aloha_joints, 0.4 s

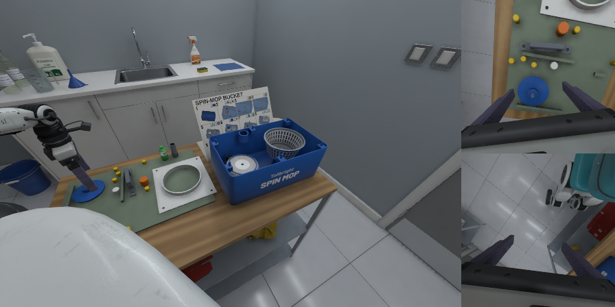R joints 120 73 -86 127 -62 110 -121, 301 -301 322, 0 0 -100, 0 100 0, 128. L joints 70 108 -93 72 -76 71 -51, 189 734 89, 1 -1 -100, -21 -98 1, 128. Torso joints 391. Base. Head 34 40. Camera 140 48 569, 63 43 -65, 56 -83 0
[1.214, 1.885, -1.620, 1.250, -1.325, 1.241, -0.896, 1.00, 2.089, 1.276, -1.499, 2.223, -1.086, 1.916, -2.103, 1.00, 0.391, 0.000, 0.000, 0.000, 0.599, 0.701]

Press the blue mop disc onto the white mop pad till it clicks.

[1.216, 1.864, -1.690, 1.111, -1.256, 1.210, -1.034, 1.00, 2.089, 1.276, -1.500, 2.223, -1.086, 1.917, -2.103, 1.00, 0.391, 0.000, 0.000, 0.000, 0.598, 0.701]
